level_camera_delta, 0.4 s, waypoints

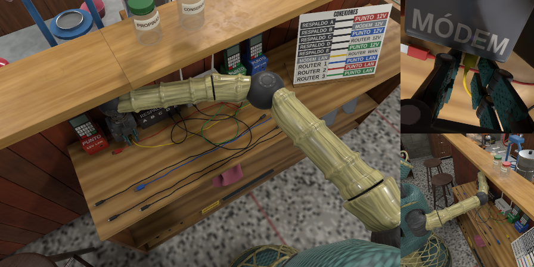R -305 912 489, 0 100 0, 86 1 50, 23. Base. Camera 958, -3 88 48, 100 3 0

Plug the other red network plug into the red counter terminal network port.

R506483483500499499500 B500500500
